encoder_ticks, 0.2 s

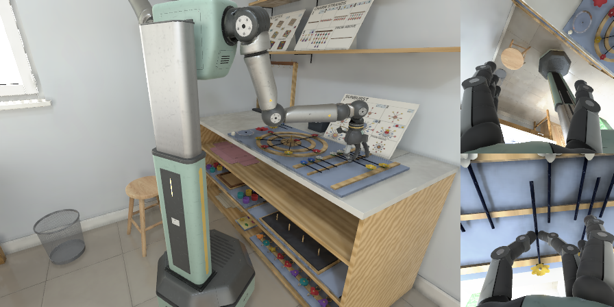R joints 9 8 54 86 1 -92 -28, 374 -613 852, 9 -4 -99, 88 -47 10, 1, tips 0 -11 145, 23 82 144, 0 8 146, -23 80 143. L joints 161 52 -139 121 -84 39 -127, 410 329 1315, 0 0 -100, 0 -100 0, 126, tips 0 76 145, 23 -74 147, 0 -74 147, -23 -74 147. Torso joints 888. Base. Camera -786 -691 1308, 78 50 -38, 54 -84 -2
2153,2138,2665,3022,2061,999,1731,1,0,-11,145,23,82,144,0,8,146,-23,80,143,3884,2640,470,3426,1095,2491,606,126,0,76,145,23,-74,147,0,-74,147,-23,-74,147,888,0,0,2048

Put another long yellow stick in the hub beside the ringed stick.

2154,2127,2632,3052,2051,974,1729,0,0,-5,142,23,79,144,0,-1,142,-23,78,144,3883,2640,469,3425,1096,2491,605,126,0,76,145,23,-74,147,0,-74,147,-23,-74,147,888,0,0,2048
